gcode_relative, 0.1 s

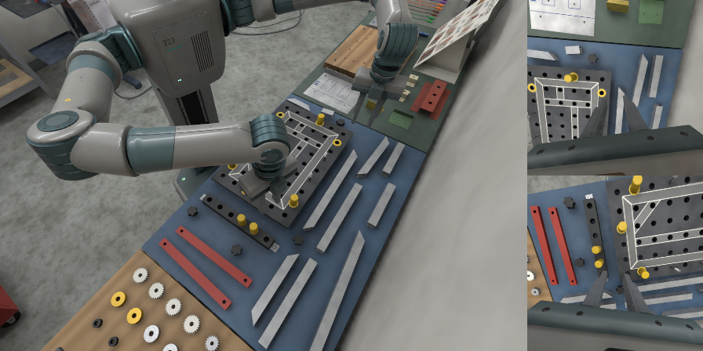R 668 -89 154, 0 0 -100, -1 100 0, 38. L 623 321 168, 0 0 -100, 86 50 0, 38. Base. Camera 899 -263 755, -44 30 -85, 60 80 -2

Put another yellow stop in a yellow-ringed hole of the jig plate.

T1 G91 G1 X-0.6 Y-13.2 Z-9.8 A0.1 B-0.2 C0.0 S37.8
